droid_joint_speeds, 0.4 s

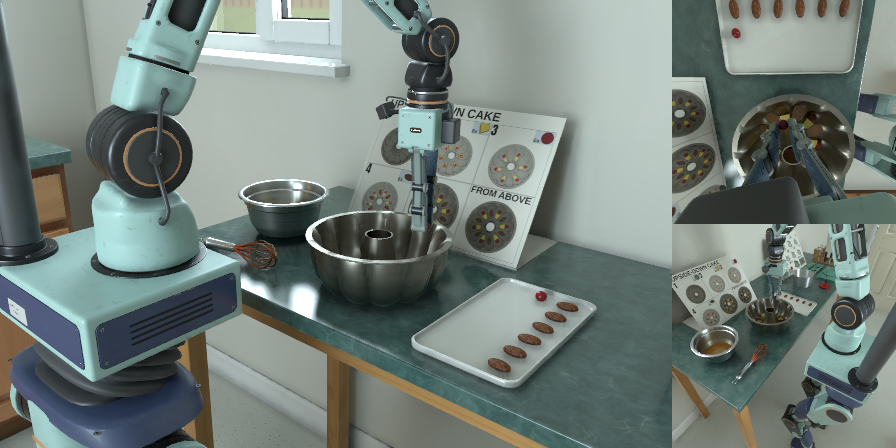R joints 13 20 -10 112 4 48 50, 438 -163 138, 1 -1 -100, -97 -25 -1, 17. Torso joints 380. Base. Camera -386 -697 473, 71 62 -34, 66 -75 0

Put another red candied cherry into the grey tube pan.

[-0.01, 0.01, 0.00, 0.02, -0.01, -0.03, 0.01, 0.89, 0.000, 0.000, 0.000, 0.000]
